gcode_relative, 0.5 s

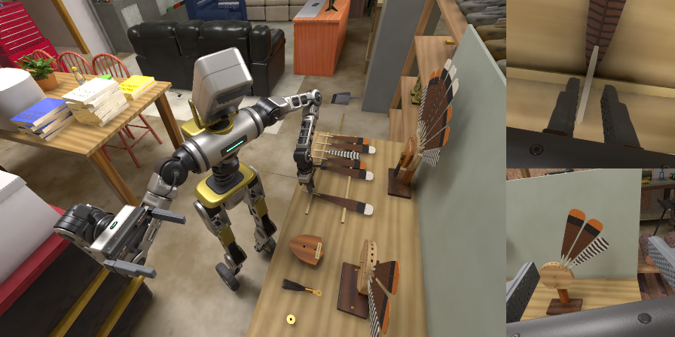R 367 -360 588, 83 55 -7, 56 -82 11, 110. L 235 311 54, 25 10 -96, 38 -93 0, 23. Base. Camera 686 -357 1015, -57 42 -71, 67 73 -10

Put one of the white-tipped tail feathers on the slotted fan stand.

T2 G91 G1 X-0.6 Y1.7 Z-26.8 A0.0 B0.0 C-0.5 S20.2
